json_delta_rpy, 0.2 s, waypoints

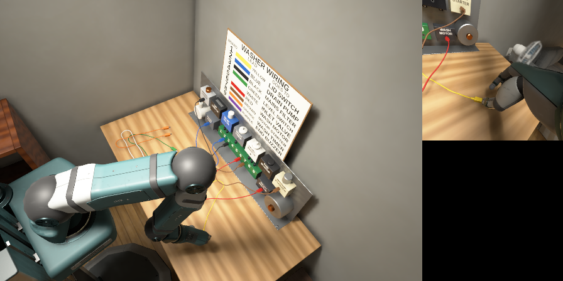R 369 -192 81, 35 17 -92, 43 -90 0, 15, tips 15 26 124, 16 67 125, 6 43 74. Base. Camera 110 -425 1134, 44 40 -80, 73 -68 7

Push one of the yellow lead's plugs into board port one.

{"arm": {"position": {"x": 18.4, "y": 5.0, "z": -27.9}, "rotation": {"roll": -1.4, "pitch": 2.1, "yaw": 5.0}, "thumb": {"thumb_x": 0.2, "thumb_y": 0.0, "thumb_z": -0.5}, "index": {"index_x": -0.1, "index_y": 0.1, "index_z": 0.0}, "middle": {"middle_x": 0.0, "middle_y": 0.0, "middle_z": 0.1}}, "base": {"forward": 0.2, "left": 0.0, "turn_left": 0.0}}
